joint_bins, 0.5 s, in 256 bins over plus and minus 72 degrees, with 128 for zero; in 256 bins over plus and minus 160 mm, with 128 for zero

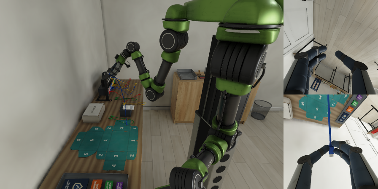R joints 56 12 139 21 -105 -129, 415 -473 1328, 62 33 -71, -30 94 18, 6, tips 0 -12 145, 12 10 146, -12 13 147. L joints 33 -23 128 -28 -111 -35, 282 427 1051, 33 34 -88, -94 6 -33, 22, tips 0 20 146, 12 -19 147, -12 -19 147. Torso joints 835. Base. Camera 466 590 1706, -21 -86 -46, -97 25 -1

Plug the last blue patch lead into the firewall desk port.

160 129 127 154 128 111 0 128 128 128 128 128 128 128 128 128 128 128 128 128 128 128 44 128 128 128 128 128 128 128 128 128 128 128 128 128
